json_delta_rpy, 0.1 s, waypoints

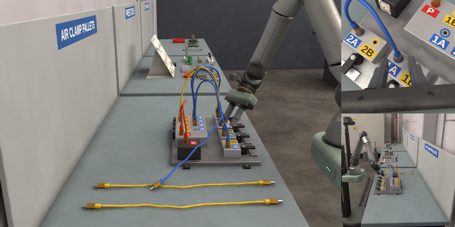R 419 -148 99, 49 40 -78, 64 -77 0, 32. Base. Camera 587 1189 552, 3 -95 -30, -100 -3 -2

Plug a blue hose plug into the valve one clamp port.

{"arm": {"position": {"x": -19.8, "y": -8.4, "z": 32.5}, "rotation": {"roll": 0.3, "pitch": -0.3, "yaw": 0.2}}, "base": {"forward": 0.0, "left": -0.3, "turn_left": 0.0}}
